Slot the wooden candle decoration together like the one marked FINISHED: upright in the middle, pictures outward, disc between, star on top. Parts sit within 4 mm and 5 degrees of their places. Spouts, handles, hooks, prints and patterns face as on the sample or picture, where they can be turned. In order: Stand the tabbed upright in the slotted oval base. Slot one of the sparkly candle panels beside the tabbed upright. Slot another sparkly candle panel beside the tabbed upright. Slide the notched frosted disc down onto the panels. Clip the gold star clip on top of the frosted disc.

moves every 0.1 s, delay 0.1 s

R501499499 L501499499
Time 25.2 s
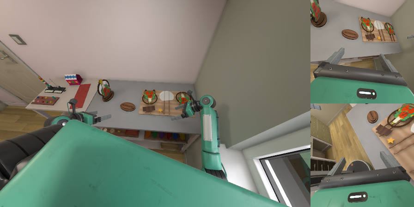C553 R532650338424565507536533587110e569650249 L422638329541567562591477465110e403635208

B501503502
B504510509
B507520517
R497500501 B510530526
B513539533
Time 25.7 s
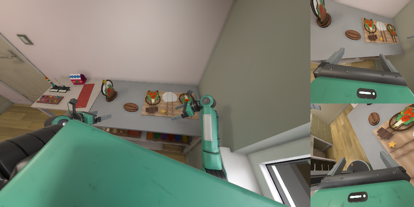C553 R532650339424564507536533587110e569650248 L422637330541567563591477465110e402635209

L496501500 B515547540
B516554545
B518558550
B519561552
B519564554
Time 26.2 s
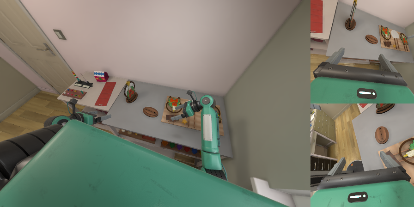C553 R532650338424565507536533587110e572650245 L422638329541567562591477465110e405635208

B519563554
B519561553
B518558550
B516554545
B515548540
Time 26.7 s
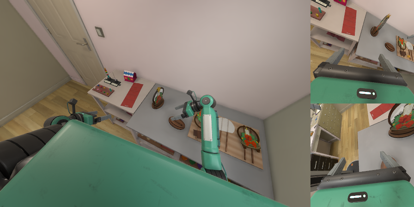C554 R532651338424565507536533587110e572650244 L422638328541567562591476465110e405635207

B513539534
B510530527
B507521519
B504511510
hold
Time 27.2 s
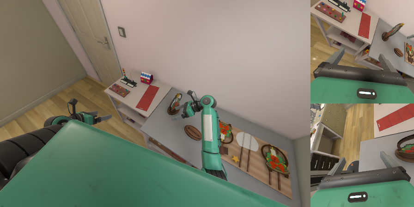C554 R533650338424565507536533587110e571650247 L423638328541567562591476465110e404635207

hold
hold
hold
hold
hold
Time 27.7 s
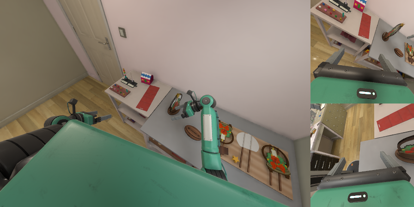C553 R532651338424565507536533587110e569650249 L422638329541567562591477465110e403635208

hold
hold
R511503494501500500460e514501493 L506500498500502500460
R521508489502500500460e531502485 L510501499500503500460
R531512483503500499460e544502477 L513500499499504500460
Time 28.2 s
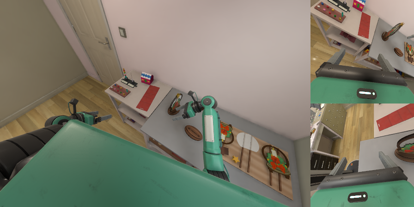C553 R535652337424565508536532587091e572650247 L424638329542567561590476464093e403635208

R538515480504500499478e540502472 L514500499499504500460
R542516478504500500500 L515501499500505500464
R541516478504500500500 L516502499500505499500
R541517478504500499500 L517502499499506499500
R542518479504499499500 L519502499499506500500
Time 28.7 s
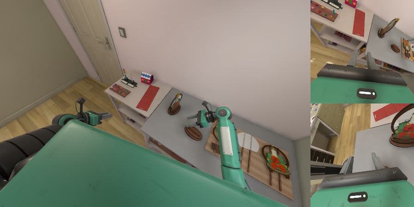C553 R556660327425565513537525589059e589651233 L431639329548567557586475456028e401636211

R543518479504500499500 L520502500499507500500
R542517478504500499500 L521502500499507499500
R542517478504500499500 L521502499499507499500
R542517479505500499500 L521502498499507499500
R542518478504500499500 L521502499498507499500
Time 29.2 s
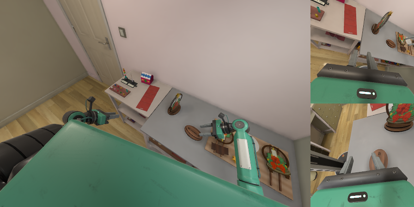C553 R580670315426565518537517591059e599650218 L443641330555568549580474446028e399638217

R542518478504500499500 L521503500498507500500
R542518479504500499500 L519503499499507500500
R541518479504500499500 L517502499500506499500
R541519479504500499500 L516502499499506499500
R541519479504499499500 L516502499499506500500
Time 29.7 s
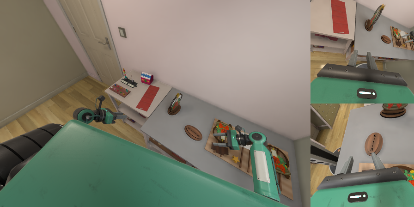C553 R603681304428565523537509592059e607647206 L453643330562568540572471437028e397640224

R540519480504500499500 L515501500499505500500
R539520480504500499500 L513501499499504499500
R535520481504500499500 L510501499500504499500
R531518484503500499500 L509501499500503500500
R521517489502500499500 L508501499499503500500
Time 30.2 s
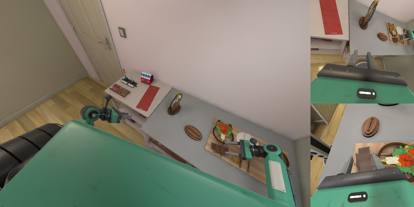C553 R624692293428564528537502593059e613643201 L461644330565568533566470431028e397641230

R513515493 L507500499499503500500
R505509497 L504500500
R501502499
hold
hold
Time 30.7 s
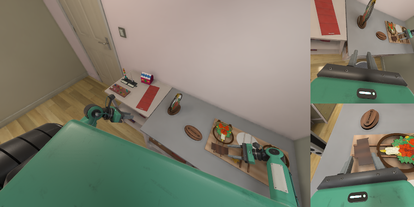C553 R629698291429564528537500593059e615642202 L463644330566569530564470430028e397642233

hold
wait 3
R499498499 L498499498
hold
hold
hold
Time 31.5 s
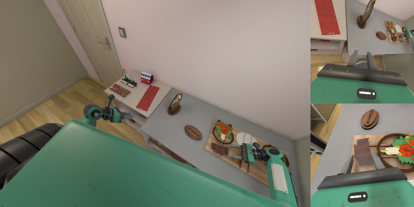C553 R629697291429564528537500593059e615642202 L463644330566569531564470430028e397642233

R499508503
R498517506
R498518504
R499514502501500499500
R499507500
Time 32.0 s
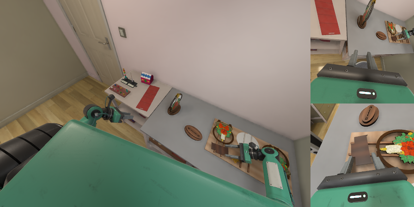C553 R629704292429564528537500593059e614642206 L463644330566569530564470430028e397642233

hold
hold
hold
R500500500500500500460
R500500499500500500460
R499499499500500500460
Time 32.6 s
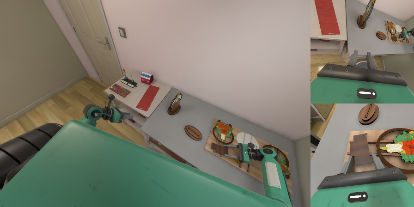C553 R629705293429564529537499593053e614643206 L463644330566569531564470430028e397642233

R499499499500500500490
R499499500500500500490
R499499500500500500490
R499497499 L501500499500501499500
R499490499 L512502499499503498500
R497482500502500499500 L525504499498506498500e510509516
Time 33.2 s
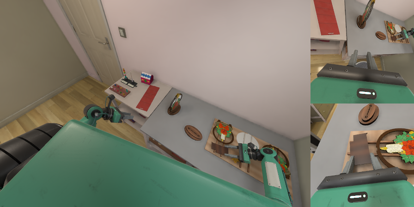C553 R629705293429564529537500593049e614643206 L464644330567568530563469429028e397642233

R492478503504499499500 L537507498497509497500e514512523
R488477506506497499500 L545509497496511496500e517513528
R482476508509496497500 L550509497496511496500e520514531
R478475511511496496500 L551509497496512496500e524513531
R474477512513495496500 L551510496496512496500e527512530
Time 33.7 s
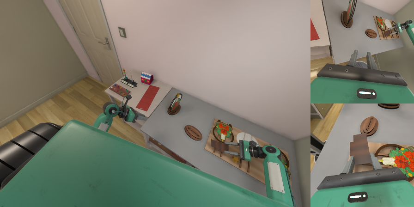C553 R622693296431564533533487594049e612643201 L487649329575565512547460421028e404648246

R472479513515494496500 L551510496495512496500e529511530
R470482513515494496500 L550509497495512496500e531510529
R470483515516494496500 L550509497496512495500e533508528
R469483515516494495500 L551510497496512495500e535507526
R468484515516494495500 L550510496496512496500e536505526
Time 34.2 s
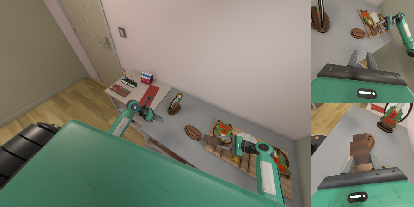C553 R607682304432559543520459589049e604647197 L516655328580559488524450417028e421654261

R468484515516493495500 L550509496496512496500e537502525
R468486514516493495500 L550509496496511496500e538500524
R470487513515494495500 L549510496496511496500e539499523
R473488512514495496500 L548510496496511496500e539497522
R475489511512495497500 L544510496496510496500e537495519
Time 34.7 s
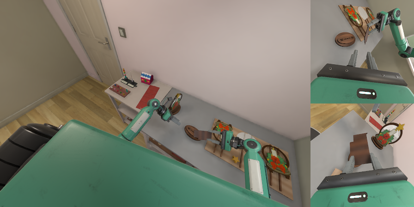C553 R590675312432553551505434575049e596650197 L544661327579551466501442418028e441655275

R478491510511496497500 L538509495497508497500e533494515
R481492508510497497500 L529508494498505498500
R485493506507497497500 L521506494499503499500
R491495503504498499500 L510504495
hold
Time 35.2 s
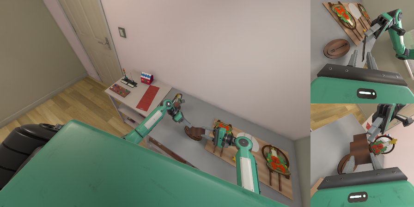C553 R580671317431547555496422562049e590652198 L562666324576545454489439422028e456653282

hold
hold
hold
L505500495500499500500
L512501491500498501500
L515502488
